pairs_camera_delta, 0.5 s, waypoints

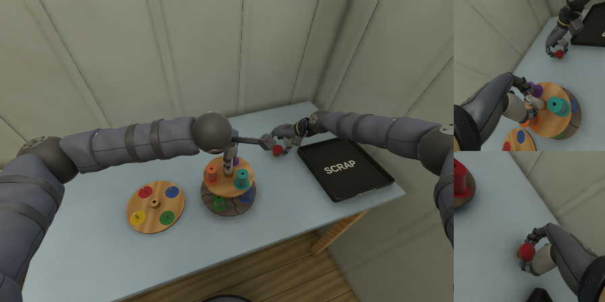R 204 -8 808, -1 66 75, -72 -52 46, 39, tips 15 18 124, 24 72 126, 7 72 126, -10 43 56, -22 42 51. L 7 23 574, 0 67 74, -17 73 -66, 31, tips 15 -24 124, 24 -70 125, 6 -69 125, -10 -40 66, -22 -39 60. Base. Head 0 48. Camera 630, 0 -67 -74

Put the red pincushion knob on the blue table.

R: position x=+0 y=+0 z=+0 grip=+11 thumb thumb_x=+0 thumb_y=-4 thumb_z=+0 index index_x=+0 index_y=+7 index_z=+0 middle middle_x=+0 middle_y=+8 middle_z=+0 ring ring_x=+0 ring_y=-3 ring_z=+3 little little_x=+0 little_y=-1 little_z=+4 | L: position x=+0 y=+0 z=+0 grip=-14 thumb thumb_x=+0 thumb_y=-7 thumb_z=+0 index index_x=+0 index_y=+8 index_z=+0 middle middle_x=+1 middle_y=+9 middle_z=+0 ring ring_x=+0 ring_y=+0 ring_z=+0 little little_x=+1 little_y=+0 little_z=+0 | base forward=+0 left=+0 turn_left=+0.0
